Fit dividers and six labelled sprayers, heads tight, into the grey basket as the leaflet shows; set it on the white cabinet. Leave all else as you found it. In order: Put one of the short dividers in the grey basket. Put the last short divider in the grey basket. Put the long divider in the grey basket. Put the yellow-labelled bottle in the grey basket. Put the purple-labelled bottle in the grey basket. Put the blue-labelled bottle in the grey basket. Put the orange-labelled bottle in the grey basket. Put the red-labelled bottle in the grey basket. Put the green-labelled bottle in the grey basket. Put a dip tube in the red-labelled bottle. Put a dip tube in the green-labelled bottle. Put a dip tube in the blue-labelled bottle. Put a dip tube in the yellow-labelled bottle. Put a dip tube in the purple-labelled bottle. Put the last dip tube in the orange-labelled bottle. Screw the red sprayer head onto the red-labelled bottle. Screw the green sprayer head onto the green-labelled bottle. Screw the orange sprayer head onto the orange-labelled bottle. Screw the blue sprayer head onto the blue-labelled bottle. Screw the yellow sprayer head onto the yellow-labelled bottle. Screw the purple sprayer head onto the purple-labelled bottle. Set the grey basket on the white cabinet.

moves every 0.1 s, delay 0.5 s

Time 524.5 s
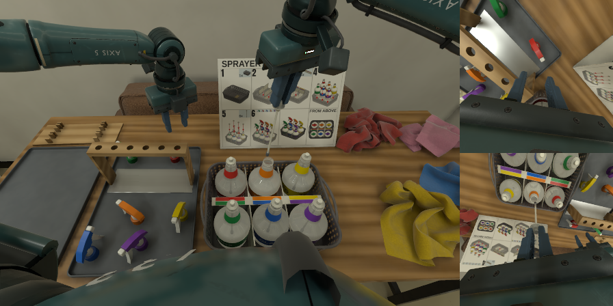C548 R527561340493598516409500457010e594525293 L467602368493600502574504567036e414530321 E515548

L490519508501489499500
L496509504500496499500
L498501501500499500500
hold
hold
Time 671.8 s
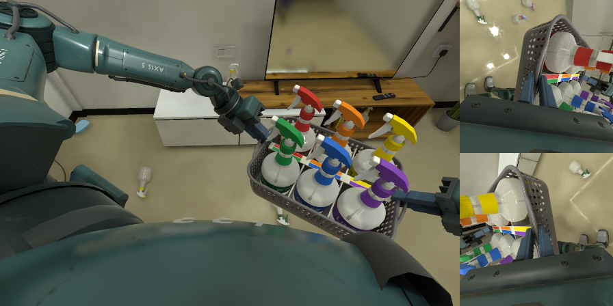C552 R595608307454570554561569462012e632554204 L530607347569570484561431462012e424540338 E532552

B531532566
B528529559
B525525552
B520521542
B515515531
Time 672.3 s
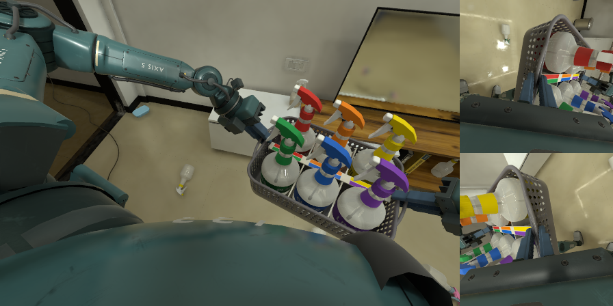C552 R595608307454570554561569462012e632554210 L530607347569570484561431462012e421540339 E532552

B510510521
B505504510
B504501503
L500499499 B508500500
B515500499
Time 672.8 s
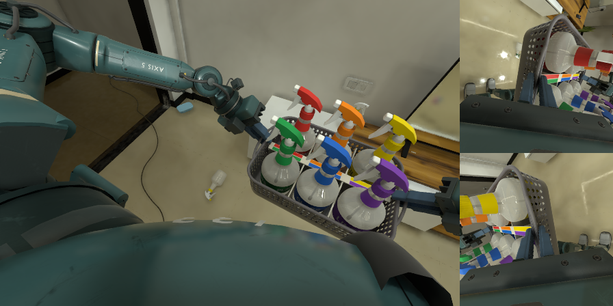C552 R595609307454571554561569462012e632554206 L530608347569570484561431462012e423540338 E532552

B522501499
B529501500
B536501500
B543501500
B548502499
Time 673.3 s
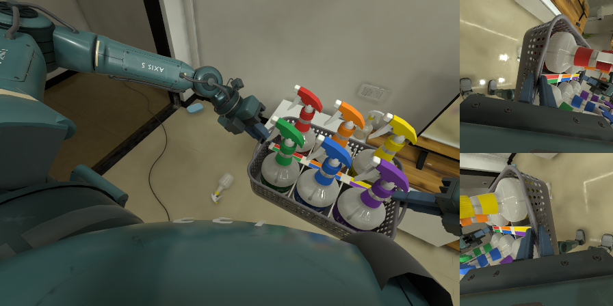C552 R595608307454570555561569462012e633554205 L531607347569570485561431461012e425540340 E532552

B553502499
B557502499
B561502499
B564502499
B567502499
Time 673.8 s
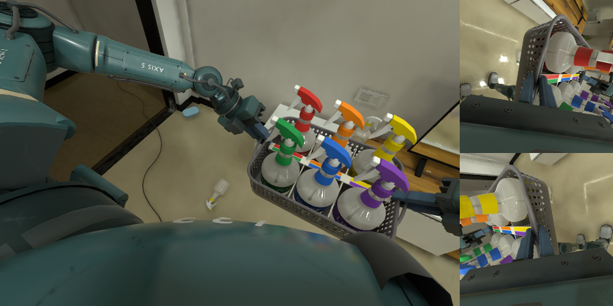C552 R595608307454570554561569462012e634554207 L530607347569570485561431461012e426540341 E532552

B570502499
B572502499
B572502500
B572503499
B571503499
